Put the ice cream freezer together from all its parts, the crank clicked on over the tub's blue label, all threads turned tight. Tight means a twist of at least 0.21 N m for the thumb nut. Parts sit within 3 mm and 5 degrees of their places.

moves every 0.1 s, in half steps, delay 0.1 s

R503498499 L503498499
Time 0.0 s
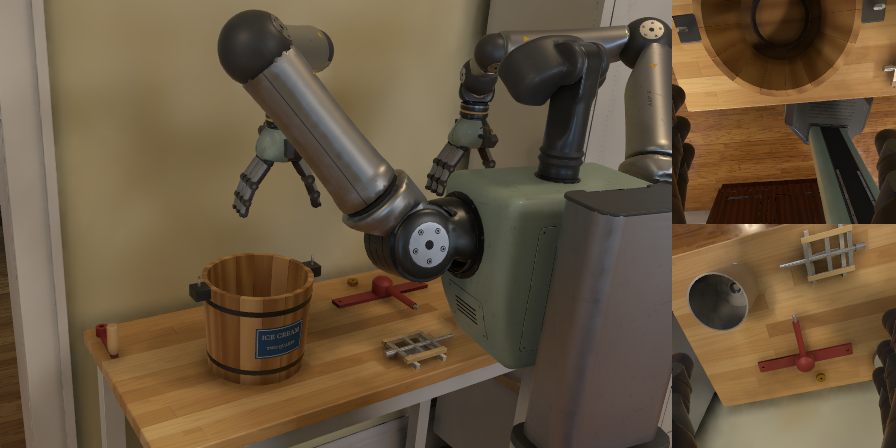C520 R577606616500600499408500461126t500425645i523574647m500574647r477574647e648524590 L479605565500600500592500539126t500576645i523426647m500426647r477426647e474526489

R503496499 L503494499
R502486497e497488501 L502486497e499488504
R502474497e499476502 L502474497e498474503
R502464497e498464503 L504462498e499462504
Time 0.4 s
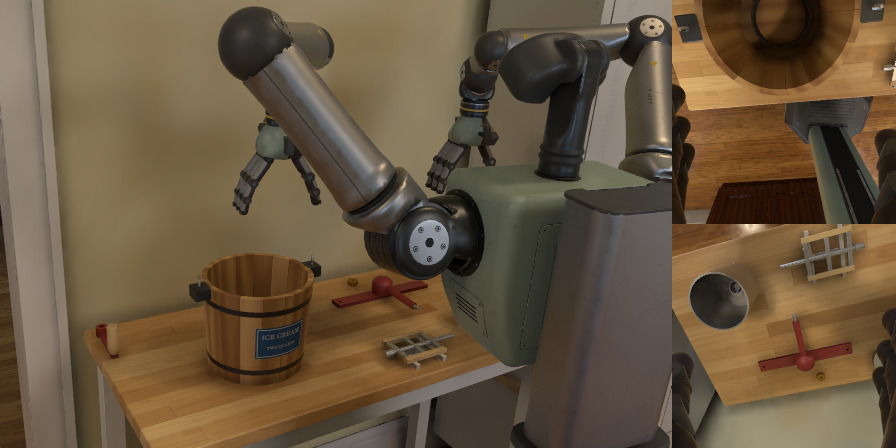C520 R577603616500600499408500461126t500425645i523574647m500574647r477574647e648523590 L479603565500600500592500539126t500576645i523426647m500426647r477426647e475525489

R504454498e497458501 L504454498e502456504
R503446499e495454497 L503446499e507452504
R503450499e497458498 L501450498e504456505
R503458499e497462501 L501456498e501460506
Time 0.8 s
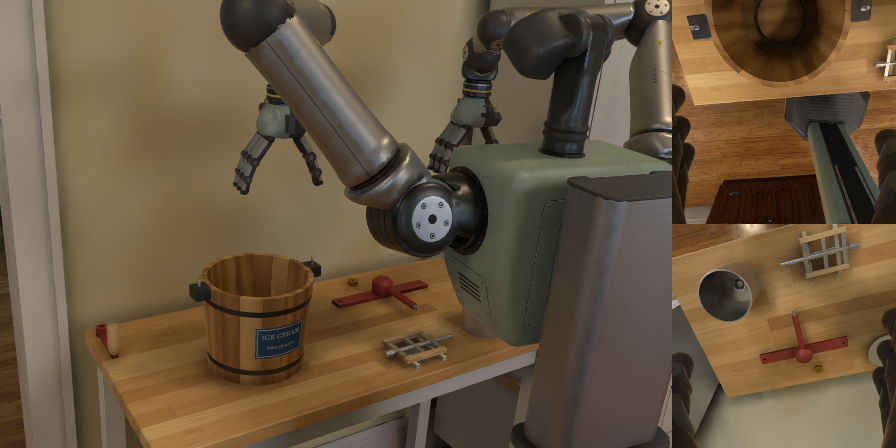C520 R577593616500600499408500461126t500425645i523574647m500574647r477574647e648513589 L479592565500600500592500539126t500576645i523426647m500426647r477426647e475515489

R501460498e496462502 L503458499e499460504
R501458498e496460502 L503456499e501458506
R502460497e498460503 L501460498e499460504
R504460498e499462502 L502460497e499460504
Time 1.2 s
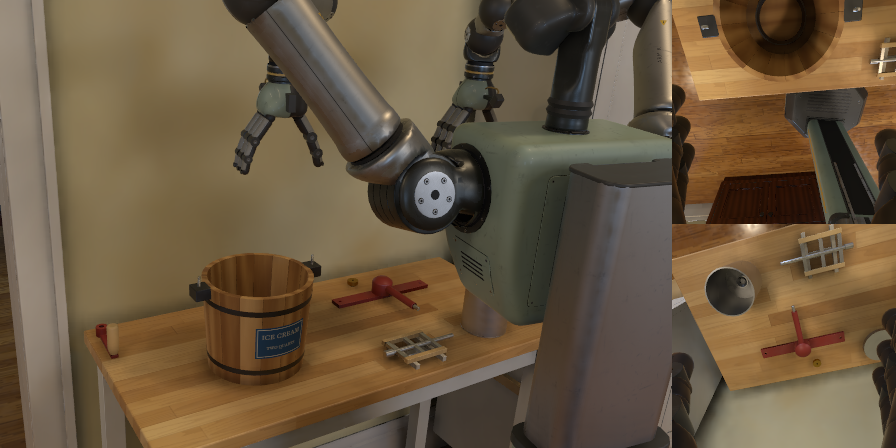C520 R577584616500600499408500461126t500425645i523574647m500574647r477574647e648504589 L479583565500600500592500539126t500576645i523426647m500426647r477426647e475506489

R503460499e497460501 L504460498e499460504
R503460499e496460502 L503458499e499460504
R501456498e496460502 L503456499e501458506
R502458497e497460501 L504458498e502458504
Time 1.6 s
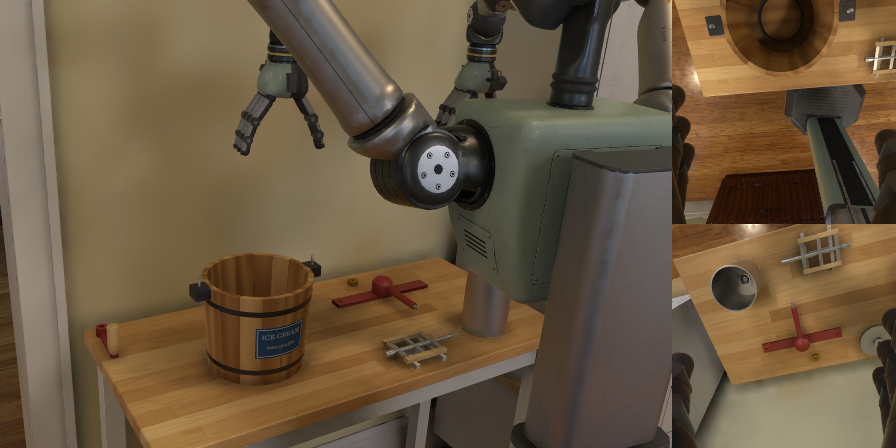C520 R577576616500600499408500461126t500425645i523574647m500574647r477574647e648495589 L479574565500600500592500539126t500576645i523426647m500426647r477426647e475498489

R504458498e497460501 L504458498e499458504
R504460498e498460503 L502458497e499460504
R503460499e498462503 L501460498e498460506
R501468498e498464506 L503468499e496464507
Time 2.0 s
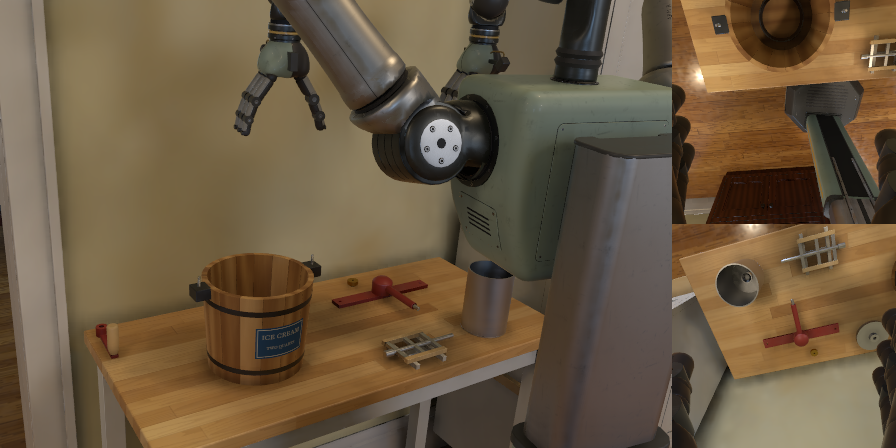C520 R577567616500600499408500461126t500425645i523574647m500574647r477574647e648487589 L479565565500600500592500539126t500576645i523426647m500426647r477426647e475489488

R501478498e498474506 L503478499e496474507
Re498490503
hold
R504498498
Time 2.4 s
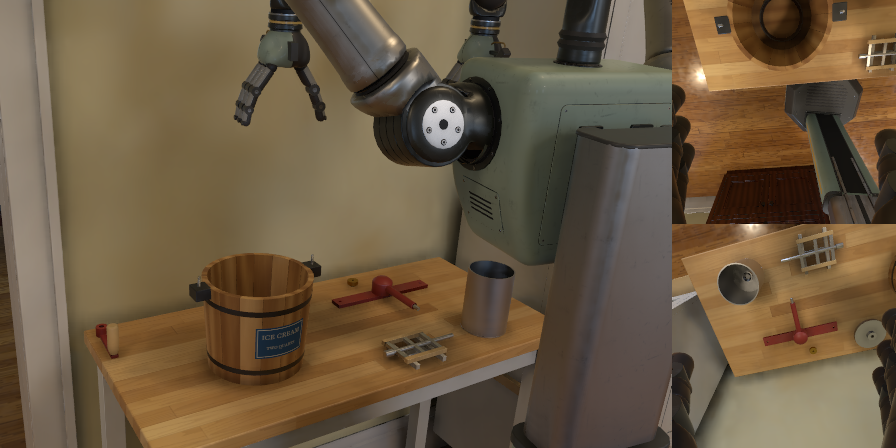C520 R577563616500600499408500461126t500425645i523574647m500574647r477574647e648481590 L479562565500600500592500539126t500576645i523426647m500426647r477426647e474483489

hold
hold
B501500501
B507503504
B517509510
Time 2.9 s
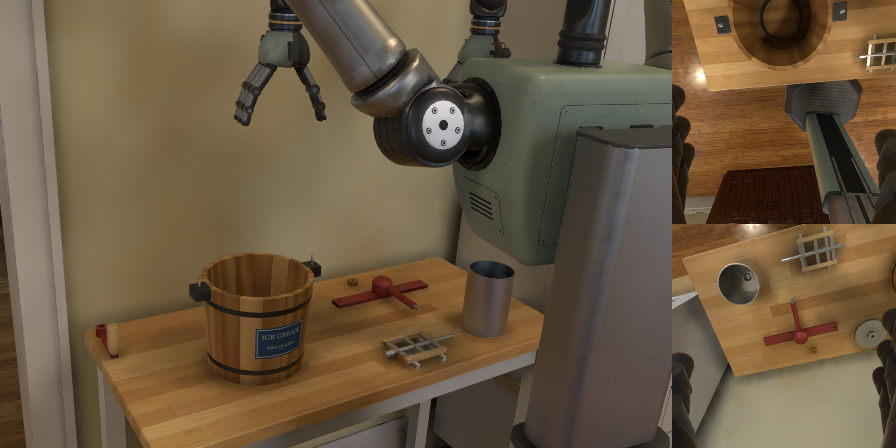C520 R577563616500600499408500461126t500425645i523574647m500574647r477574647e648481590 L479562565500600500592500539126t500576645i523426647m500426647r477426647e474483489

B528515516
B537519522
B543523526
B547525528
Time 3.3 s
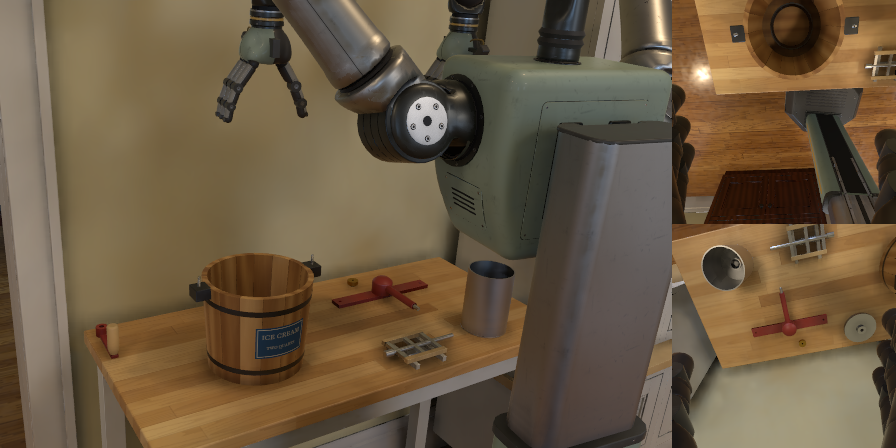C520 R563563622500600499410500457126t500425645i523574647m500574647r477574647e634481601 L468562568500600500590500544126t500576645i523426647m500426647r477426647e465483492

B547525528
B545524527
B538520524
B531516519
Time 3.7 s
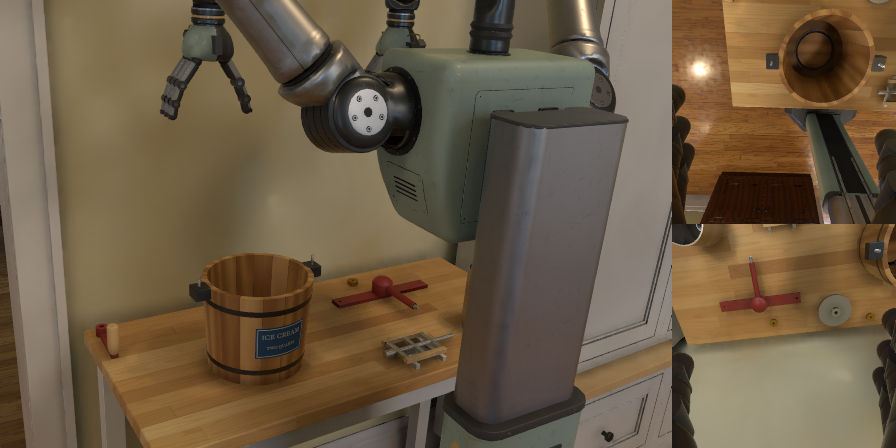C520 R532564634501600499414500450126t500425645i523574647m500574647r477574647e607481617 L442562572501600500586499551126t500576645i523426647m500426647r477426647e448483494

B521510513
B510505506
hold
hold
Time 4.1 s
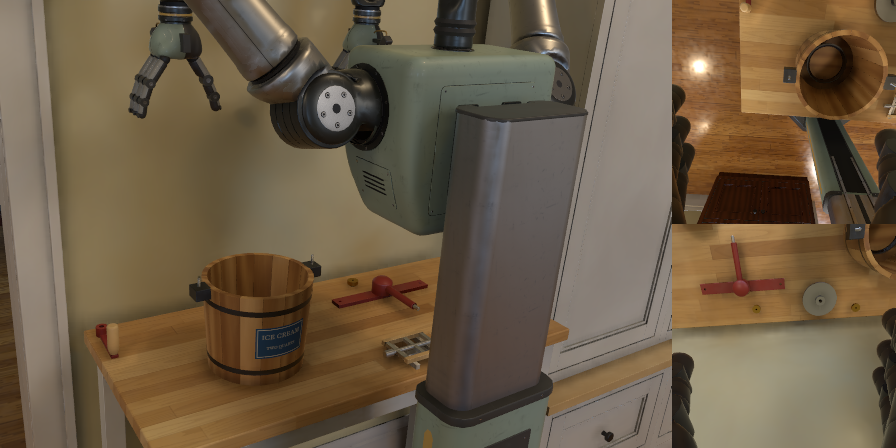C520 R518563638501600499416500446126t500425645i523574647m500574647r477574647e594481625 L430563572501600500584499555126t500576645i523426647m500426647r477426647e440483495

hold
hold
hold
hold
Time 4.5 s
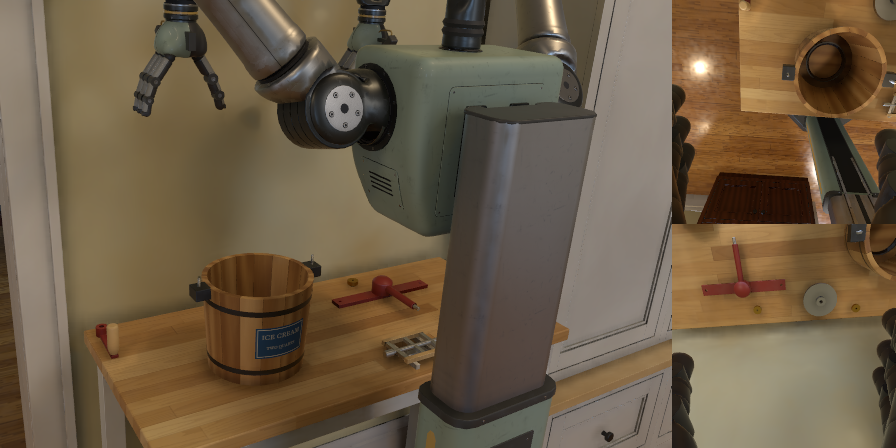C520 R520563637500600500416500446126t500425645i523574647m500574647r477574647e594481625 L433562571500600500584500554126t500576645i523426647m500426647r477426647e440483495

hold
hold
hold
hold
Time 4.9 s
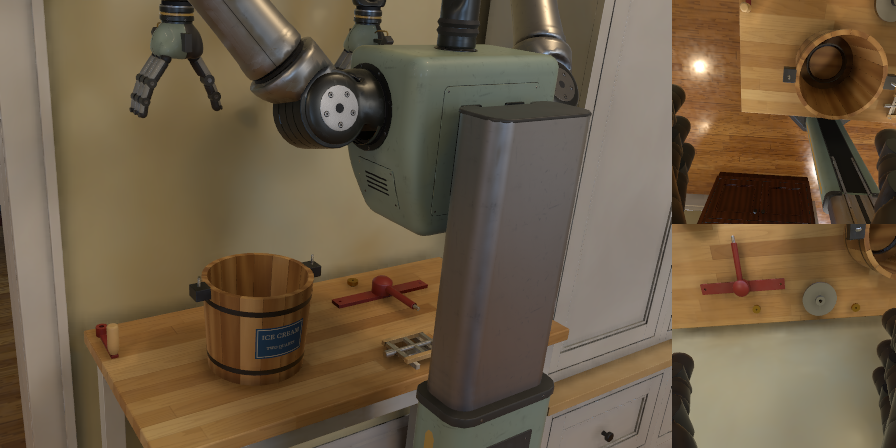C520 R519563638501600499416500446126t500425645i523574647m500574647r477574647e594481625 L431562572500600500584499554126t500576645i523426647m500426647r477426647e440483495

L500500500
L494500497500496500500
L487498491501492501500
L481494482503488503500
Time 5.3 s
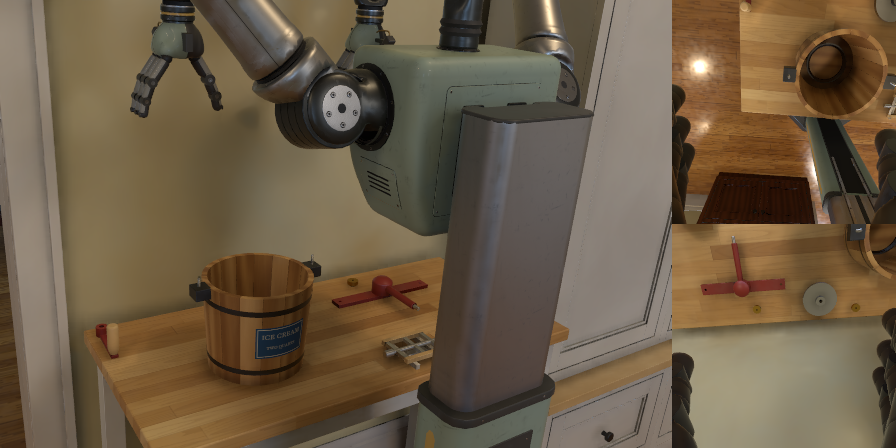C520 R519563638500600499416500446126t500425645i523574647m500574647r477574647e594481625 L431562571500600500583500555126t500576645i523426647m500426647r477426647e440483495

L476494475506484503500e502502477
L468494470506480503500e505502472
L462494465506476503500e502508469
L457496461507472504500e500512462
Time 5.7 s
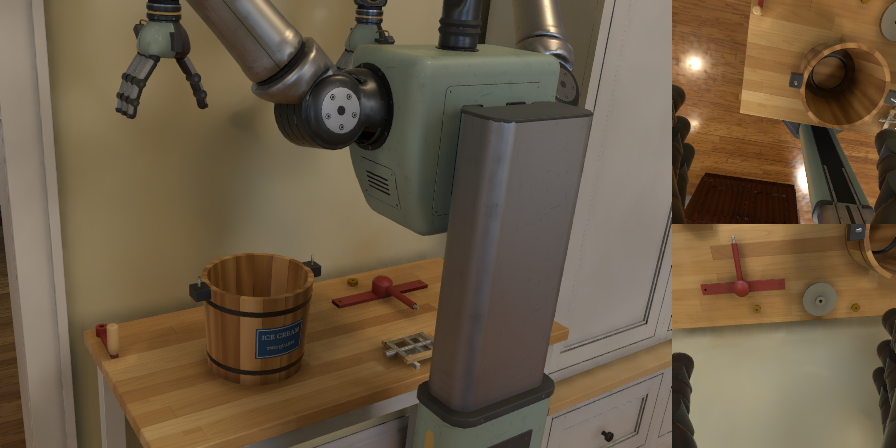C520 R519563638501600499416500446126t500425645i523574647m500574647r477574647e594481625 L425561567499600504576499565126t500576645i523426647m500426647r477426647e440484489

L452500455507468504500e500514456
L450504448509464503500e500520450
L451508441508462500500e499524448
L454514438510462498500e499528448
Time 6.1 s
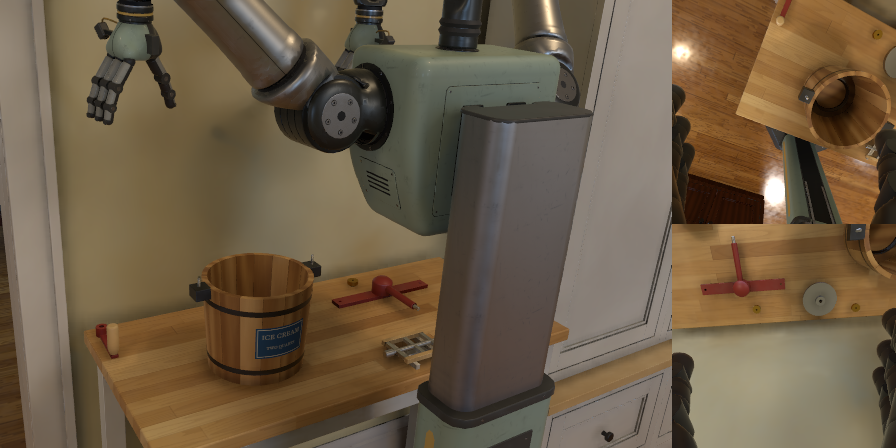C520 R519563638501600499416500446126t500425645i523574647m500574647r477574647e594481625 L414562557496599509558495581126t500576645i523426647m500426647r477426647e440488478

L455522437510460498500e498534446
L458530436508458497500e495542446
L462538438508458494500e492548449
L470546442508460491500e493552452
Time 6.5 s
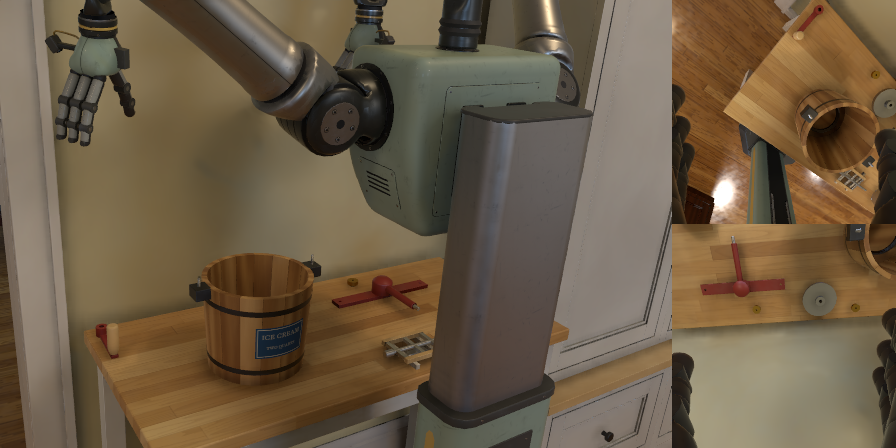C520 R519563638500600499416500446126t500425645i523574647m500574647r477574647e594481625 L403566544495599515531487594126t500576645i523426647m500426647r477426647e439497465

L475556444507460490500
L483564454507462490500
L489572462507462487500e485568467
L498574473505466486500e482570475
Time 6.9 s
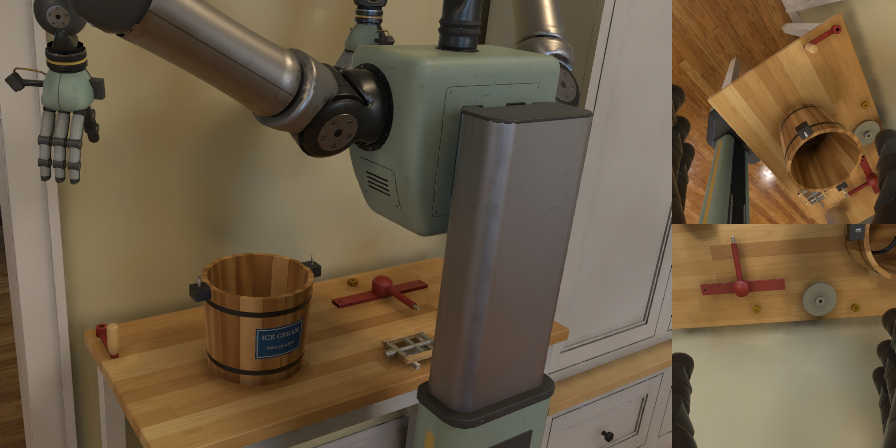C520 R519563638501600499416500446126t500425645i523574647m500574647r477574647e594481625 L396579532497598521500479598126t500576645i523426647m500426647r477426647e438509455

L505580483502468486500e478572485
L511580494499472486500e474572495
L516578504499476486500e473570502
L519576512498478487500e475566507
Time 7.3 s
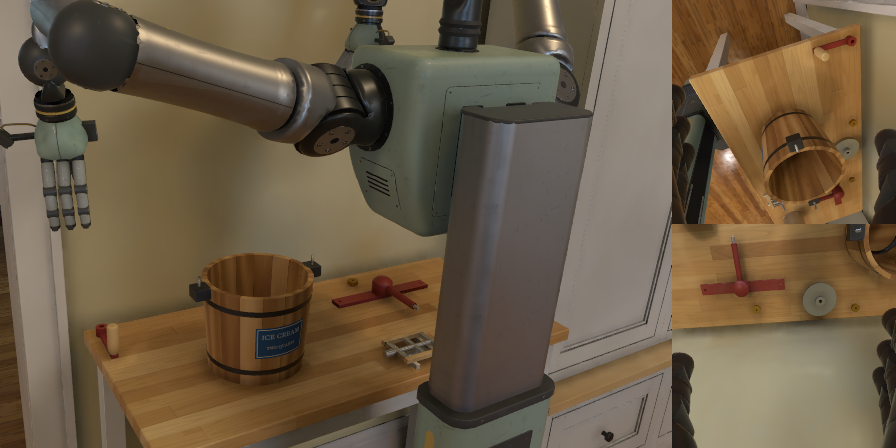C520 R519563638501600499416500446126t500425645i523574647m500574647r477574647e594481625 L396597528504597524473478594126t500576645i523426647m500426647r477426647e434525450

L525574520495480487500e471564517
L526566527494484489500e470560521
L528562531494488492500e470554529
L527556533493490493500e469548537
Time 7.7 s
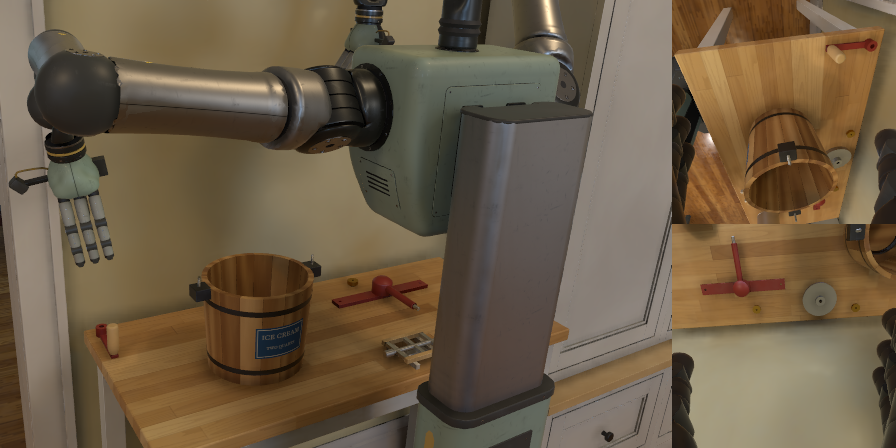C520 R519563638501600499416500446126t500425645i523574647m500574647r477574647e594481625 L400613532510597522457484589126t500576645i523426647m500426647r477426647e428539453

L527550533491490495500e470538541
L522540532491492497500e472526542
L521536530489494500500
L517528529489496503500
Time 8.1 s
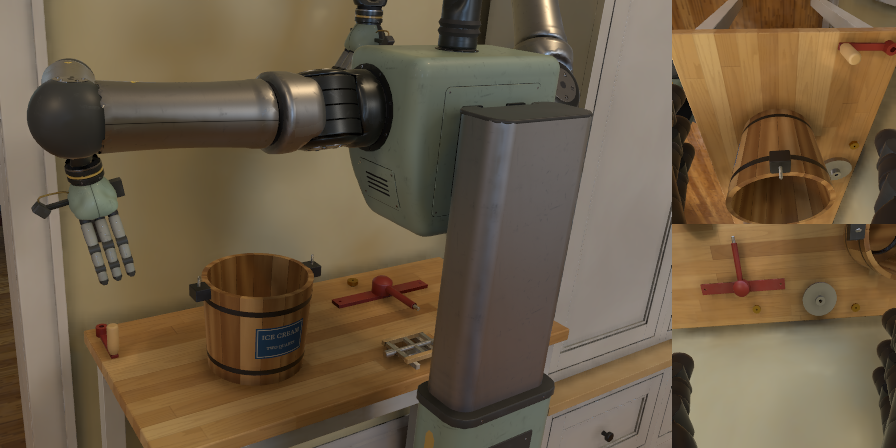C520 R519563638501600499416500446126t500425645i523574647m500574647r477574647e594481625 L405625539513598517450492586126t500576645i523426647m500426647r477426647e422547461

L515524525490496505500
Re497500500 L511520521492496506500e482504537
L508514518492498506500e482498537
L502510518492498509500e482494540
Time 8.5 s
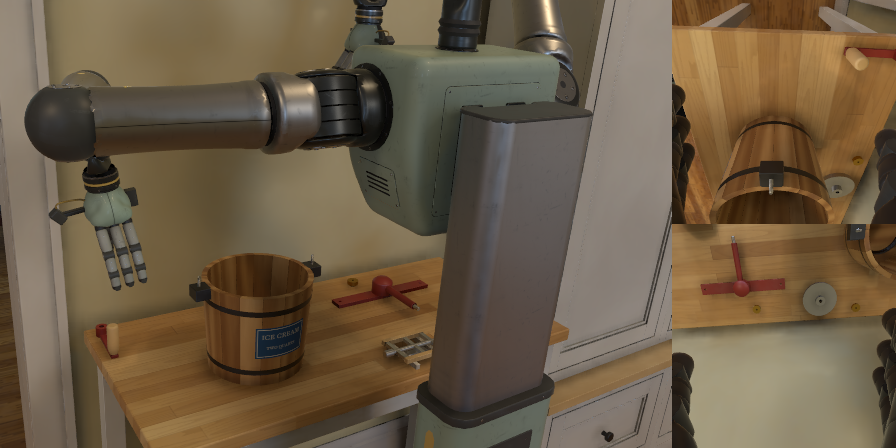C520 R519563638501600499416500446126t500425645i523574647m500574647r477574647e594481625 L408631545511599510448497585126t500576645i523426647m500426647r477426647e418550469

Re496498504 L502508513492496509500e484492537
Re494502503 L500506508492496509500e488492530
L499502510493498507500
L500500506495500506500
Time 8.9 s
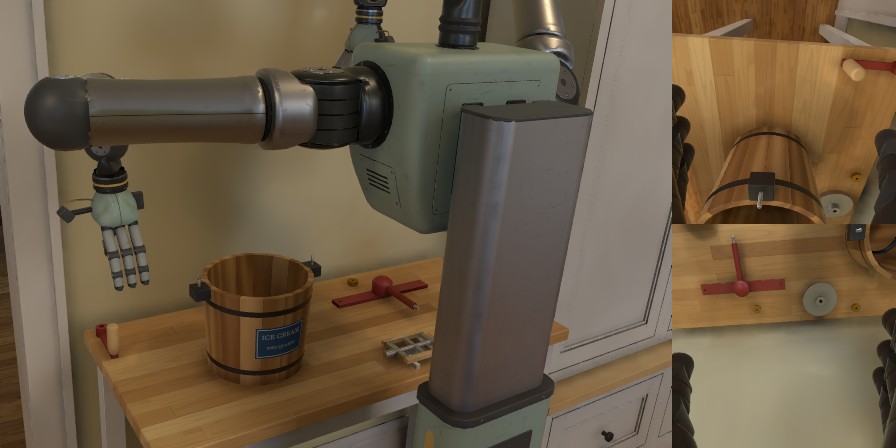C520 R519563638501600499416500446126t500425645i523574647m500574647r477574647e594481625 L407633548505600504446499584126t500576645i523426647m500426647r477426647e415548476

L499498501496500507500
Re496502502 L499498501497500506500e495492514
Le498492511
L501496501499498501500
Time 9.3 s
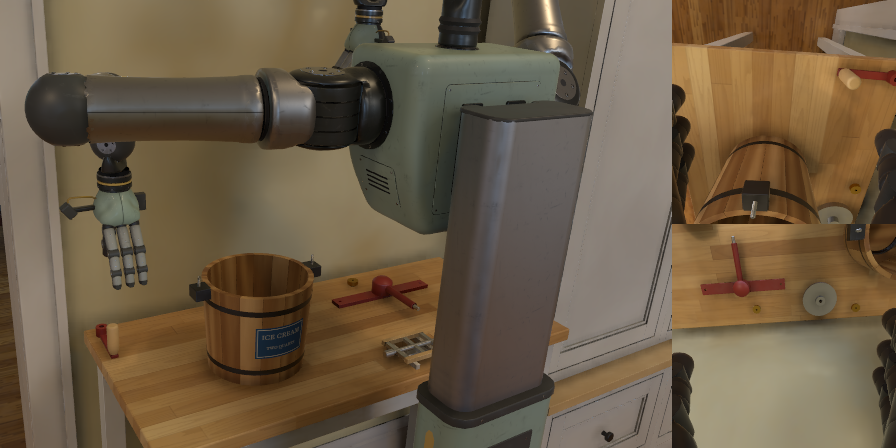C520 R519563638501600499416500446126t500425645i523574647m500574647r477574647e594481625 L407634549501600500446500584126t500576645i523426647m500426647r477426647e414547479

hold
L503498500
hold
hold
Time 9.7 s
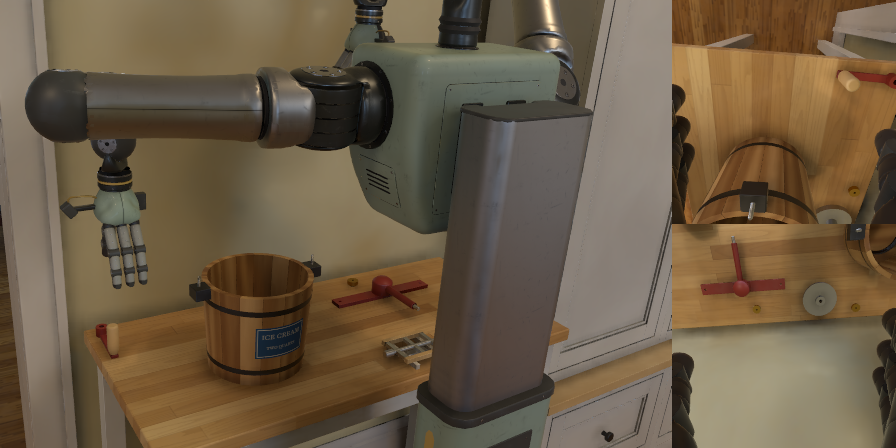C520 R519563638501600499416500446126t500425645i523574647m500574647r477574647e594481626 L406634549500600500445500583126t500576645i523426647m500426647r477426647e414547480

hold
hold
L506496500
hold
L504496498
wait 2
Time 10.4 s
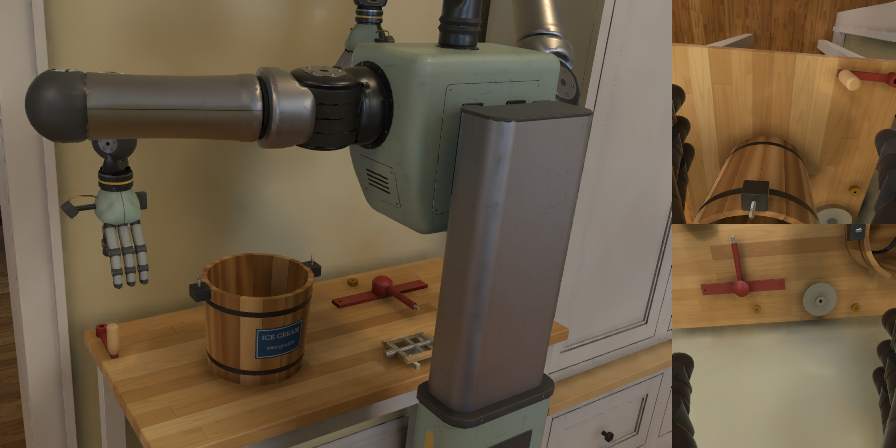C520 R519563638501600499416500446126t500425645i523574647m500574647r477574647e594481626 L407634549500600500445500583126t500576645i523426647m500426647r477426647e414547480

R522520509500504500500
R543544518500508500500
R566566529500510500500e551536531
R581580537501514501500e561544532
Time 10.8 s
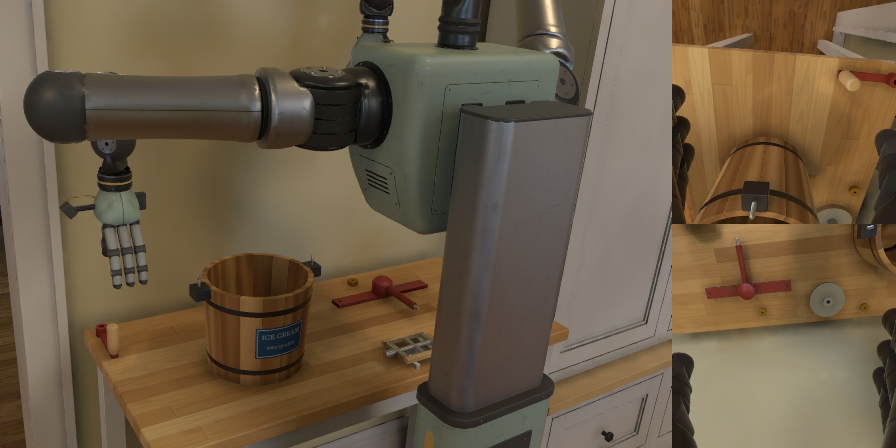C520 R524570640501600499414500449126t500425645i523574647m500574647r477574647e597483628 L407634549500600500445500583126t500576645i523426647m500426647r477426647e414547480

R588588535501514501500e565550536 Le500496503
R587588529500514500500e565550533
R586586519500514500500e562552527
R587588512500516500500
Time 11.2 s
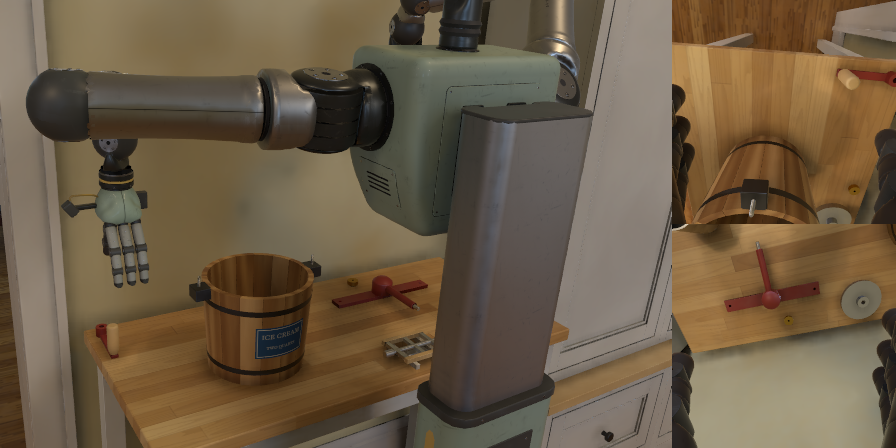C520 R543589647500600499409500459126t500425645i523574647m500574647r477574647e612494635 L407633549500600500445500583126t500576645i523426647m500426647r477426647e414547480

R589590504500516500500e576578527
R592588498501514501500
R594588489503514500500
R594586478501516499500e579586500
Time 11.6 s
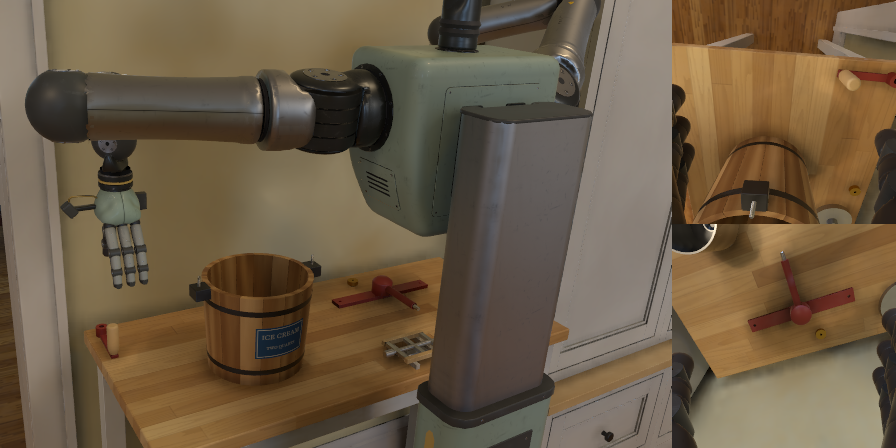C520 R562609648500600499405500469126t500425645i523574647m500574647r477574647e629509640 L407634549500600500445500583126t500576645i523426647m500426647r477426647e414547480

R589580468500516500500e580592490
R589582460500514500500e584600477
R587580453500514500500e586608463
R587578447500516500500e586612446
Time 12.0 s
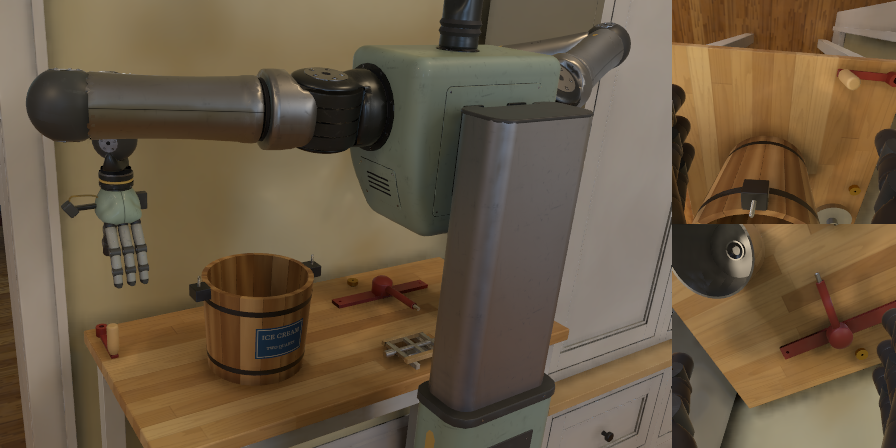C520 R581627640500600499402499480126t500425645i523574647m500574647r477574647e647529637 L407634549500600500445500583126t500576645i523426647m500426647r477426647e414547480

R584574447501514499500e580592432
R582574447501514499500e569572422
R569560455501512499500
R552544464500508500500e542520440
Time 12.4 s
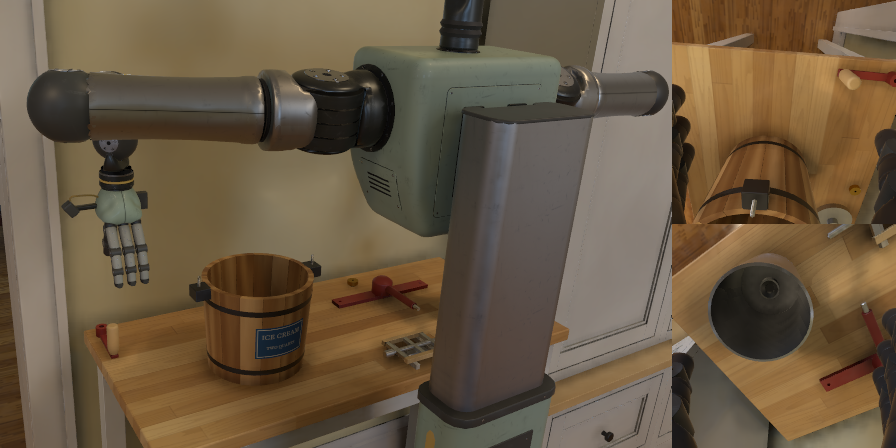C520 R599643629500600500400500491126t500425645i523574647m500574647r477574647e666551622 L407633549500600500445500583126t500576645i523426647m500426647r477426647e414547480

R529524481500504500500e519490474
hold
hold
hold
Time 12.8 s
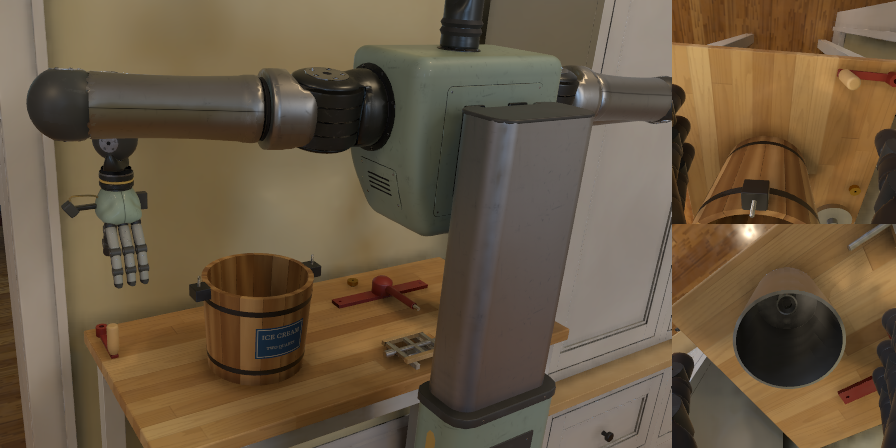C520 R604648626500600500400500494126t500425645i523574647m500574647r477574647e671553614 L407633549500600500445500583126t500576645i523426647m500426647r477426647e414547480

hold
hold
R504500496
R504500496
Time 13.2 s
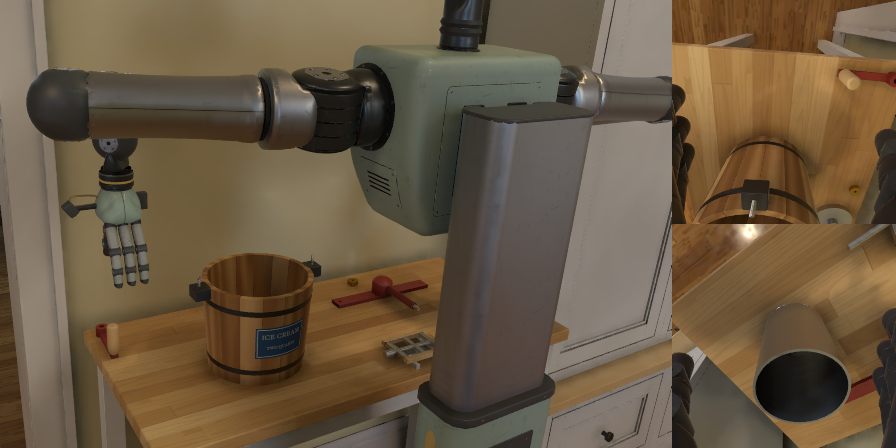C520 R604648626500600500400500494126t500425645i523574647m500574647r477574647e671553614 L407633549500600500445500583126t500576645i523426647m500426647r477426647e414547480

hold
hold
R494500519
R486500544
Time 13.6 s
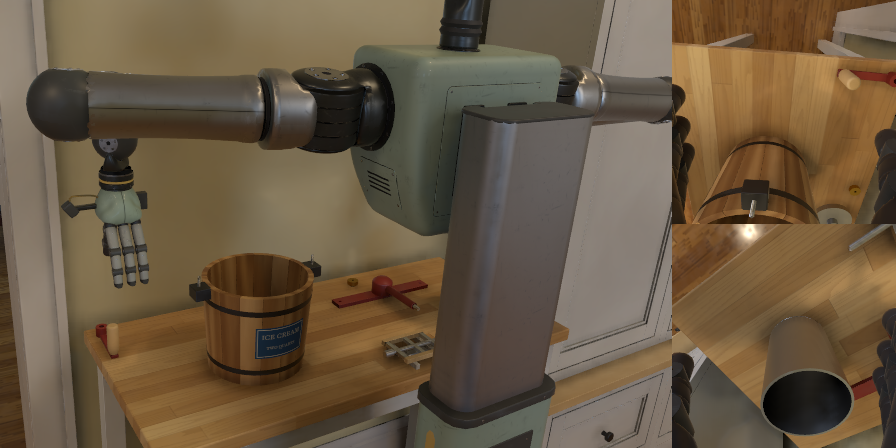C520 R604648626500600500400500494126t500425645i523574647m500574647r477574647e671553613 L407633549500600500445500583126t500576645i523426647m500426647r477426647e414547480

R480502569
R476502582
R476502576
R484502553
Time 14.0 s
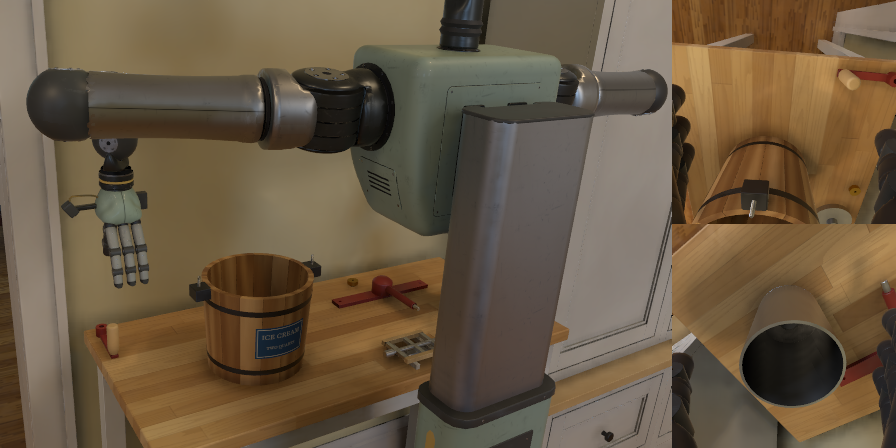C520 R599648642500600499400500494126t500425645i523574647m500574647r477574647e665551622 L407633549500600500445500583126t500576645i523426647m500426647r477426647e414547480

R492498526
R499498507
R501498499
hold
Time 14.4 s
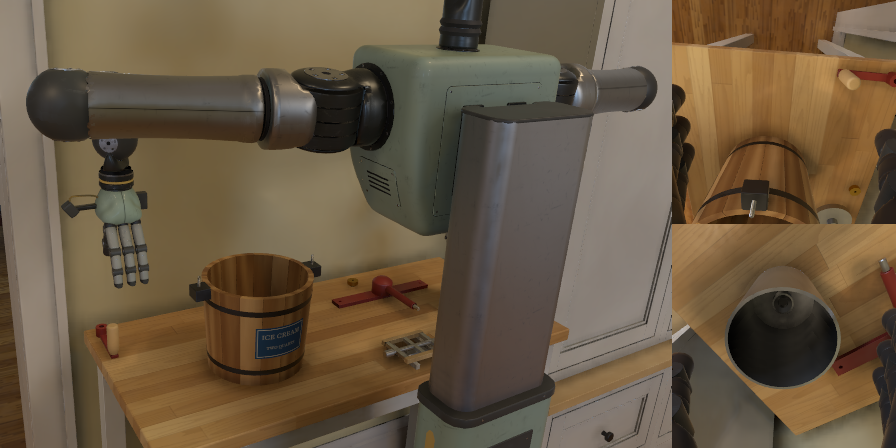C520 R598649647500600500400500494126t500425645i523574647m500574647r477574647e662550627 L407633549500600500445500583126t500576645i523426647m500426647r477426647e414547480

hold
hold
hold
R500498500
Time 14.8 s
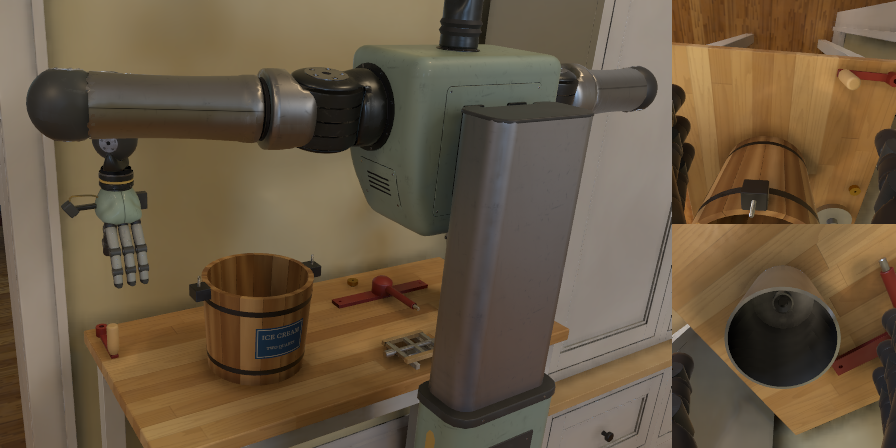C520 R598649647500600500400500494126t500425645i523574647m500574647r477574647e662550627 L407633549500600500445500583126t500576645i523426647m500426647r477426647e414547480

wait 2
R501500499
hold
R501506501
R503518508
R505532513
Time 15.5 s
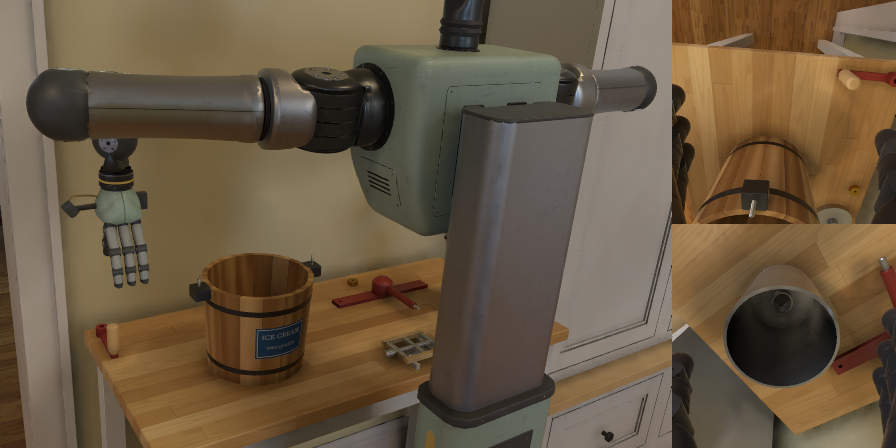C520 R597649647500600500400500494126t500425645i523574647m500574647r477574647e661550627 L407633549500600500445500583126t500576645i523426647m500426647r477426647e414547480

R503542514
R500546511
R502546504
R503542500
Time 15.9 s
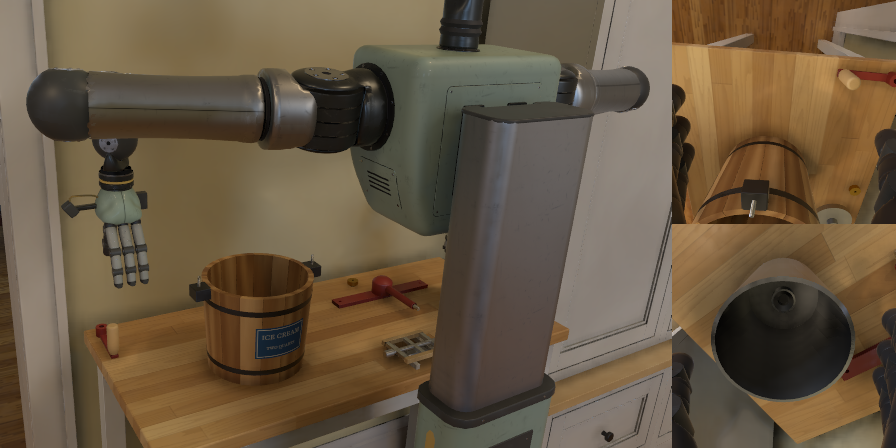C520 R598658651500600500400500494126t500425645i523574647m500574647r477574647e658551630 L407633549500600500445500583126t500576645i523426647m500426647r477426647e414547480

R501536499
R500528497
R500520497
R501510499
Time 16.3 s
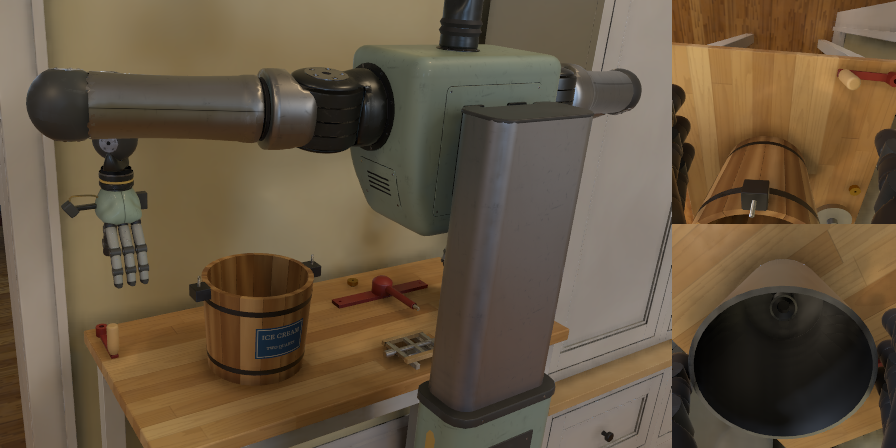C520 R598666651500600500400500494126t500425645i523574647m500574647r477574647e656553633 L407633549500600500445500583126t500576645i523426647m500426647r477426647e414547480

hold
R500500500
hold
hold
Ri500497500m500497500r500497500
